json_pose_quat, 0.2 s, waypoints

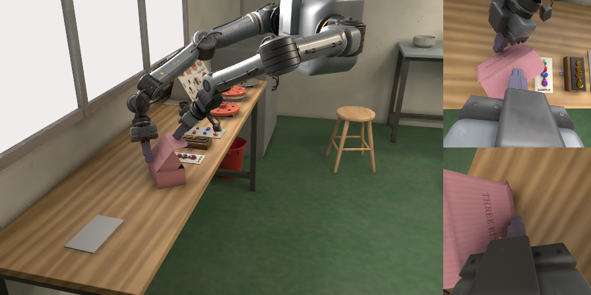R 664 -17 79, 0 50 -87, 100 -1 -1, 0. L 554 -1 163, 47 -44 -77, -68 -73 -1, 0. Base. Camera 916 1377 767, -33 -85 -42, -93 37 -1
{"right": {"position": [0.664, -0.017, 0.079], "rotation": [0.183, -0.689, -0.678, -0.182], "gripper": 0.000}, "left": {"position": [0.554, -0.001, 0.163], "rotation": [0.124, 0.874, -0.346, 0.320], "gripper": 0.000}, "base": [0.000, 0.000, 0.000]}

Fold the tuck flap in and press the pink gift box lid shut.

{"right": {"position": [0.658, -0.003, 0.069], "rotation": [0.180, -0.690, -0.676, -0.183], "gripper": 0.004}, "left": {"position": [0.554, -0.002, 0.164], "gripper": 0.005}}
